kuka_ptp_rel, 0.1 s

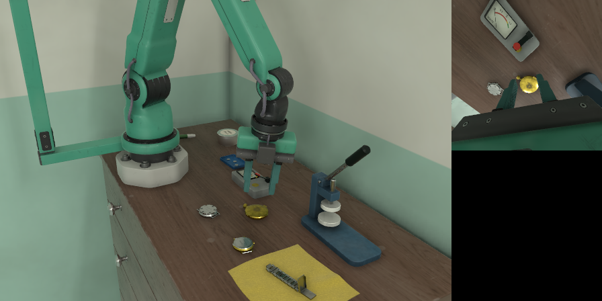R joints -28 16 131 40 58, 270 143 52, -10 -5 -99, 49 86 -10, 41. Camera 912 -258 465, -82 41 -40, 45 89 0

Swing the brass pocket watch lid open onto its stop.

PTP_REL {A1 0.07, A2 0.11, A3 -0.15, A4 0.17, A5 -0.14}
